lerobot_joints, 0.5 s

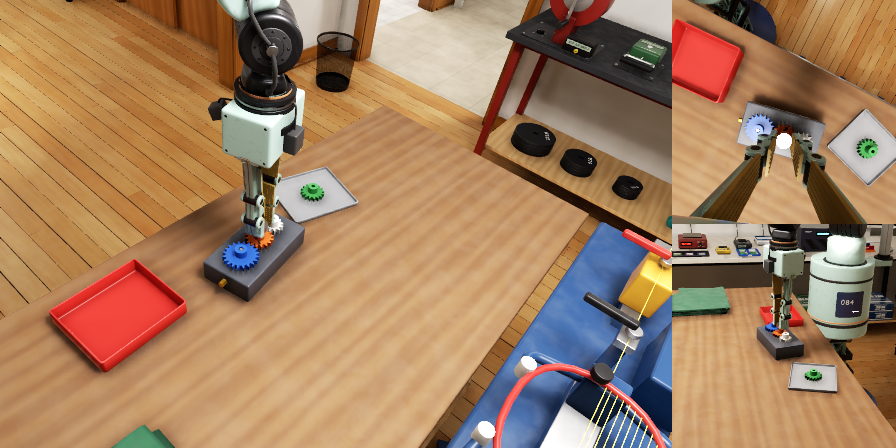R joints 38 35 119 0 26 33, 547 -408 107, 0 0 -100, 95 32 0, 27. Torso joints 162. Camera 73 -873 736, 61 39 -68, 64 -76 13
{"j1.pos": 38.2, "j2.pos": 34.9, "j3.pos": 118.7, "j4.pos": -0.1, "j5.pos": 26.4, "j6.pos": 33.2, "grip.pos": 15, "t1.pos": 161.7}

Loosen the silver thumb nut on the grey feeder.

{"j1.pos": 38.2, "j2.pos": 34.9, "j3.pos": 118.7, "j4.pos": 0.0, "j5.pos": 26.4, "j6.pos": -13.9, "grip.pos": 0, "t1.pos": 161.7}
